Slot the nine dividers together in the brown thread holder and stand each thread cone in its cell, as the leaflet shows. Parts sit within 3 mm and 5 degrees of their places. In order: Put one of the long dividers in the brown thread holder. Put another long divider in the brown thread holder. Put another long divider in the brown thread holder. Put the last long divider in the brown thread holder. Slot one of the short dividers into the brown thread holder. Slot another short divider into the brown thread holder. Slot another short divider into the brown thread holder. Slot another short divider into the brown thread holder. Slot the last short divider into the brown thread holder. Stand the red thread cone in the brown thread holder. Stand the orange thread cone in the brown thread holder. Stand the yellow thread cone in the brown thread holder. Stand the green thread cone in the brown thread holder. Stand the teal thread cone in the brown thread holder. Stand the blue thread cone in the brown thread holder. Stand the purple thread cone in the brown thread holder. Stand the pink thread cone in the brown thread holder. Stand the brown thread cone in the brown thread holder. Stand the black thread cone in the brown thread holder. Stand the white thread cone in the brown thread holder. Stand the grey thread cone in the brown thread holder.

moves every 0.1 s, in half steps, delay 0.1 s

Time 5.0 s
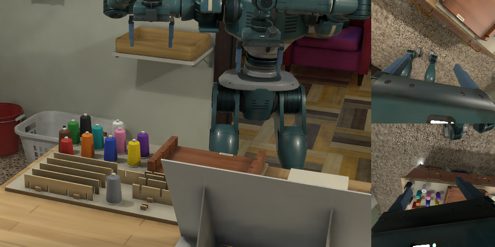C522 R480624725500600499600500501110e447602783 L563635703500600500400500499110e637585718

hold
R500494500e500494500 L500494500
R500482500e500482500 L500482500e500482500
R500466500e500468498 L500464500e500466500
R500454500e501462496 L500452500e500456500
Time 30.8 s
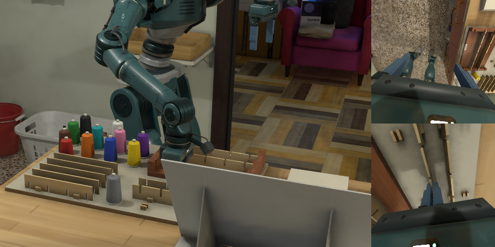C522 R504688602499600499468499405003e458609655 L566618716500600500449500414110e591568787

R502466502
R504442515
R511430532498500498500
R519438558499500496500
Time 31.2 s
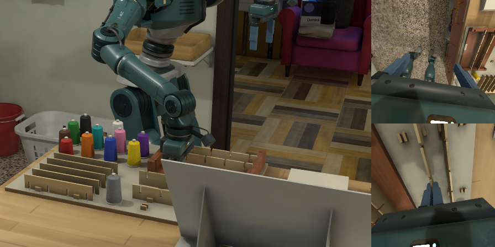C522 R505681603500600499468499405003e454605655 L566618716500600500449500414110e591568787

R527458582501500496500
R527480590500500498500
R526496586500500498500
R518508560
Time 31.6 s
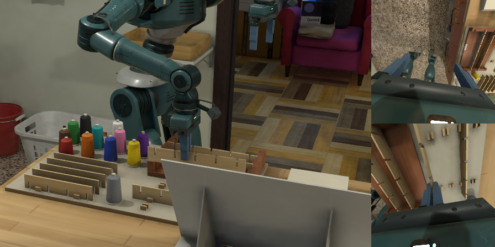C522 R511671621502600497468498405003e445598656 L566618716500600500449500414110e591568787

R510512534500500498500
R506510515
R501504504
hold
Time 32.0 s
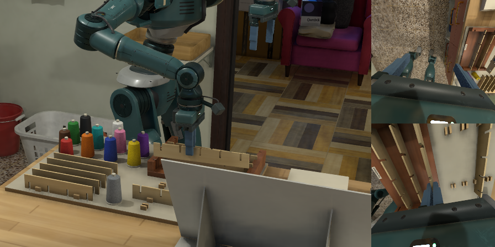C522 R513673628503600497468498405003e444598656 L566618716500600500449500414110e591568787

hold
R500506498
R500514498
R500518500
R500516500
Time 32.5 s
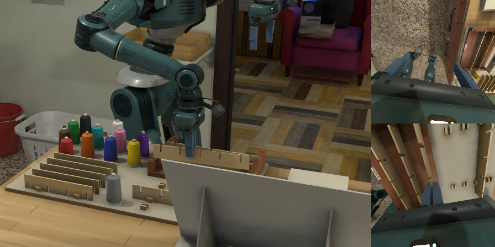C522 R513675627503600497468498405003e445599656 L566618716500600500449500414110e591568787

R498512502
R496506501502500500500
R496506501502500502500
R500510500501500506500
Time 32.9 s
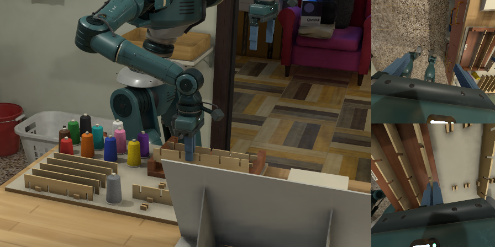C522 R512677628503600498468499405003e445600656 L566618716500600500449499414110e591568787

R502520500501500506500
R502528498501500504500
R500528498e513506498
R500524500
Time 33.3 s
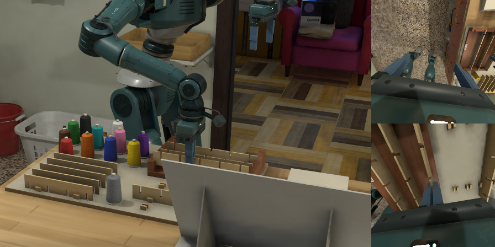C522 R513682628499600499468499405003e448602656 L566618716500600500449500414110e591568787

R500512500
hold
hold
R500502500500500500510
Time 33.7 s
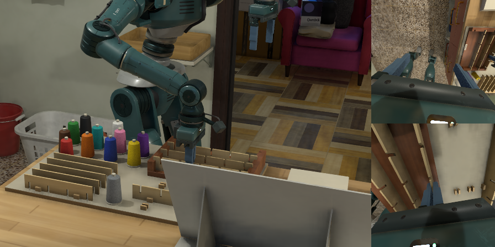C522 R513684628499600499468499405003e449603656 L566618716500600500449499414110e591568787

hold
hold
hold
R500496500
